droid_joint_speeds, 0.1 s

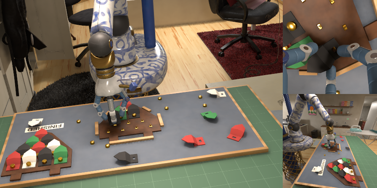R joints -4 26 -15 114 16 38 38, 492 -55 49, 8 4 -100, 50 -87 0, 38, tips 0 -30 146, 19 11 144, -25 17 146. Torso joints 528. Base. Camera 1541 -43 707, -87 7 -49, 12 99 -8

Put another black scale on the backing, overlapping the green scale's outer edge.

[0.00, 0.04, 0.02, 0.03, 0.02, -0.07, -0.01, 0.84, 0.000, -0.024, 0.010, 0.022, 0.014, 0.011, -0.031, 0.005, 0.009, 0.000, 0.000, 0.000, 0.00]
